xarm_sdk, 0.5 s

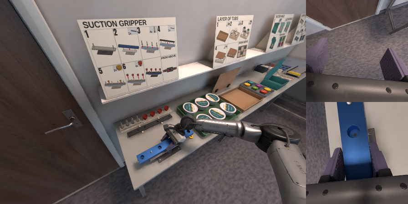R 454 -214 82, -6 70 -71, 100 8 0, 44. L 293 456 370, 62 -4 -79, -34 -91 -22, 94. Base. Head -24 42. Camera 236 -34 640, 68 -30 -67, -41 -91 0
right.set_servo_cartesian([453.8, -213.8, 82.0, -179.8, -44.9, 94.3])
right.set_gripper_position(397)
left.set_servo_cartesian([293.2, 456.4, 369.7, -164.5, -35.3, -29.5])
left.set_gripper_position(850)
base.move(0.0, 0.0, 0.0)
head.move(-23.9, 41.8)

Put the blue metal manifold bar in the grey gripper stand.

right.set_servo_cartesian([454.0, -214.4, 71.7, -179.9, -44.9, 94.4])
right.set_gripper_position(307)
left.set_servo_cartesian([293.7, 456.6, 369.6, -164.5, -35.3, -29.5])
base.move(0.0, -0.2, 0.0)
